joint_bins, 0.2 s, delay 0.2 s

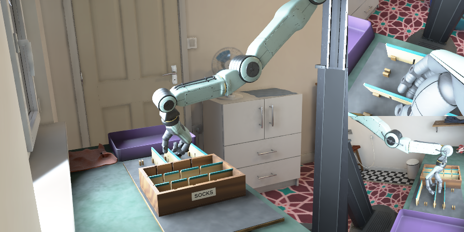R joints -3 42 41 -19 -102 -166, 671 -84 77, 33 -42 -85, -93 0 -36, 20, tips 19 37 148, 31 76 150, 8 76 150, -14 48 79. Torso joints 729. Base. Camera 1030 1131 525, -29 -93 -23, -95 32 -7

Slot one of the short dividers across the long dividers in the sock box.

128 129 126 128 129 128 44 128 128 128 128 128 128 128 128 128 128 128 128 128 128 128 128
